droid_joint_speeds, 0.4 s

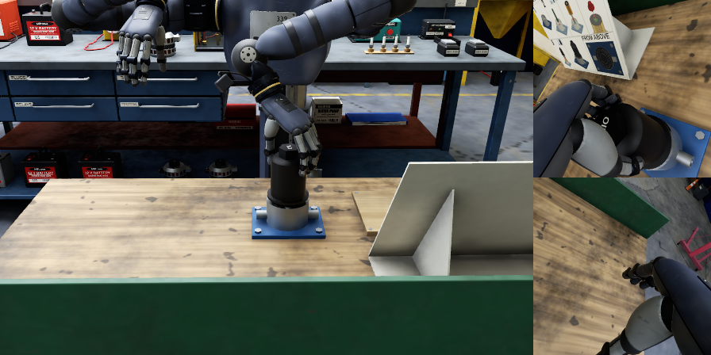R joints 91 54 -66 127 -110 97 -113, 472 -190 290, 0 0 -100, 100 0 0, 96, tips 15 -12 123, 21 106 124, 4 106 125, -13 107 122, -28 104 102. L joints 107 15 -118 94 82 -95 140, 549 118 142, 0 1 -100, -43 -90 0, 64, tips 15 -9 125, 21 -88 125, 3 -88 125, -12 -83 121, -28 -85 109. Torso joints 725. Camera 1455 265 551, -88 -18 -43, -21 98 1

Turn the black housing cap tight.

[0.00, 0.00, 0.00, 0.00, 0.00, 0.00, 0.00, 0.00, 0.000, 0.000, 0.000, 0.000, 0.000, 0.000, 0.000, 0.000, 0.000, 0.000, 0.000, 0.000, 0.000, 0.000, 0.000, 0.20, 0.54, -0.18, 0.68, -0.77, 1.04, -1.37, 0.48, 0.000, -0.003, -0.002, 0.000, 0.003, -0.001, 0.001, 0.003, -0.001, 0.000, 0.006, 0.000, 0.000, 0.003, 0.000, -0.001]
